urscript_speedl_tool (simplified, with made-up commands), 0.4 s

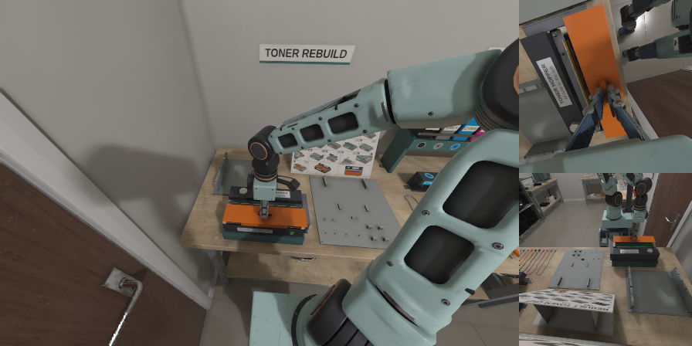R 17 515 333, 0 100 0, -8 0 -100, 11. Base. Camera 1560, 0 70 71, 100 0 0

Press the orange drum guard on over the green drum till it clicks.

speedl(in_tool([-0.007, 0.001, 0.029, 0.00, 0.00, 0.00]), a=5)
rq_move(255)
set_base([0.000, 0.000, 0.000])
